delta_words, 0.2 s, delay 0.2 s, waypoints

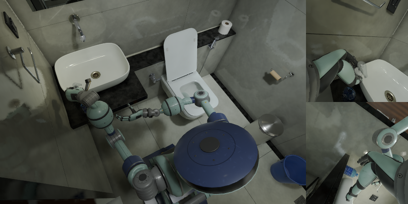R -142 1062 513, -84 7 55, -55 -8 -83, 96, tips 15 -12 123, 21 106 124, 4 106 125, -13 107 122. L -380 837 530, -13 69 71, 98 0 18, 18, tips 15 -27 124, 24 -64 125, 6 -57 125, -10 -43 55. Camera 1094, 5 87 48, 100 -6 0

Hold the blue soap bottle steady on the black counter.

R left 88 up 11 near 12 cw 4t500500500 L right 1 away 1 tipaway 0 close 15t501487496i499506498m500507497r500501500
